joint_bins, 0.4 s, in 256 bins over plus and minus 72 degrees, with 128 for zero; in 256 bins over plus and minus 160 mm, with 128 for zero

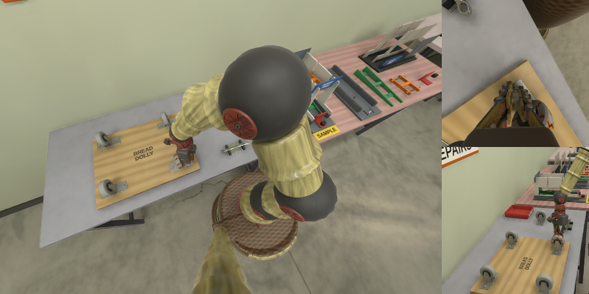R joints -36 -2 32 119 9 29 145, 348 258 49, -1 8 -100, -89 44 4, 12. Torso joints 239. Camera 33 177 800, 41 -13 -91, -29 -96 0

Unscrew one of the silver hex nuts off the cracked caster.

128 126 132 126 129 129 38 1 128
